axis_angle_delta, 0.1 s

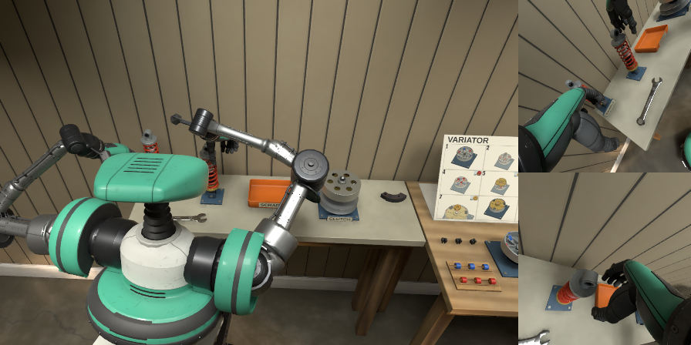R 510 5 1034, -1 -1 -100, 98 -18 0, 56, tips 15 11 125, 21 82 125, 4 82 125, -13 83 121, -28 85 109. L 349 262 1030, 0 0 -100, -94 34 -1, 70, tips 15 -5 125, 24 -89 125, 6 -90 125, -10 -40 66, -22 -39 59. Base. Camera -401 -356 1812, 73 18 -66, 24 -97 1

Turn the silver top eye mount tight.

right position: 1.9 2.5 0.0; gripper: 4.8; thumb: 0.0 0.4 0.0; index: 0.0 -0.5 0.0; middle: 0.0 -0.4 0.0; ring: 0.0 -0.4 0.0; little: 0.0 -0.4 0.0
left position: 0.0 0.1 0.0; gripper: 7.0; thumb: 0.0 0.0 0.0; index: 0.0 0.0 0.0; middle: 0.0 0.0 0.0; ring: 0.0 0.0 0.0; little: 0.0 0.0 0.0
base: 0.0 0.0 0.0
